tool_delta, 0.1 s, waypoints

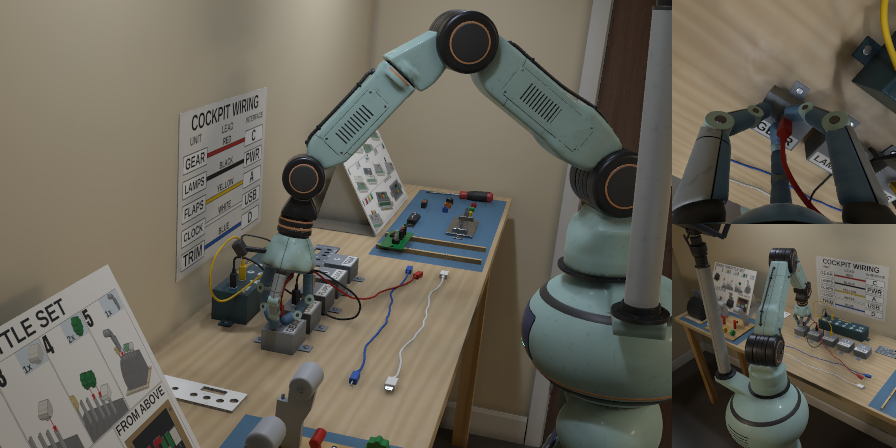R -57 584 1368, -11 99 -13, 23 15 96, 18, tips 0 -25 147, 13 2 144, -12 -2 143. Base. Camera 636, 2 29 96, 100 -7 0

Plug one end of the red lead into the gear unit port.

R500500500500500500539t500494499i519521503m476523504 B499500500
